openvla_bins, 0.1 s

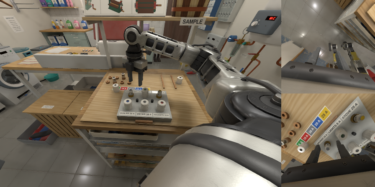R -28 -63 490, 0 75 66, 80 39 -45, 53. L -354 169 201, 0 75 66, 93 -24 28, 50. Base. Head -40 41. Camera 403, 0 -75 -66

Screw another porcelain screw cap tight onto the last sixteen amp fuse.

117 127 133 129 97 100 123 128 128 128 128 128 128 117 128 128 128 128 128
